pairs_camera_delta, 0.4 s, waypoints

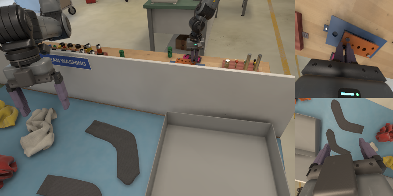R -267 23 526, 13 88 46, -98 18 -6, 94. L 279 -235 1192, 9 74 67, -99 -3 17, 12. Base. Camera 727, -9 -74 -66

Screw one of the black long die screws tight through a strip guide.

R: position x=+0 y=+0 z=+0 | L: position x=+0 y=-1 z=+0 rotation rx=+0.3 ry=+2.8 rz=+2.5 grip=-11 | base forward=+0 left=+0 turn_left=+0.0
